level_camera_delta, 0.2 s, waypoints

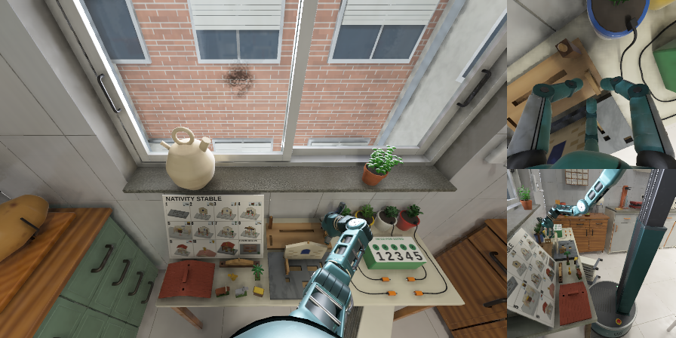R 338 792 429, 12 97 21, 50 13 -86, 32, tips 0 -24 153, 21 12 152, -21 12 153. Base. Head 25 43. Camera 884, 0 68 73, 100 0 0

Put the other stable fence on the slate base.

R500500500501500499501t500500500i500500501m500500500
